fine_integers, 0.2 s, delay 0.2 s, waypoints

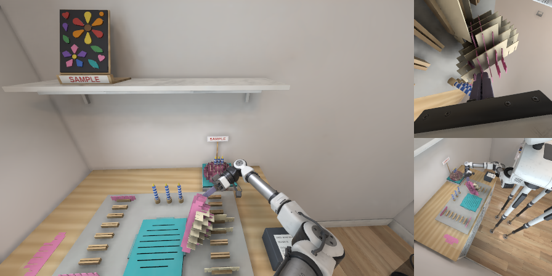R 667 -3 128, -47 82 -32, -68 -10 73, 1. Base. Camera 261 -3 657, 87 -3 -49, -4 -100 0
66718,-349,12843,-14011,20414,17649,95,0,0,0

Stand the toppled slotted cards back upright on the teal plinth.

66576,-37,13761,-13959,20218,17784,0,2,3,0
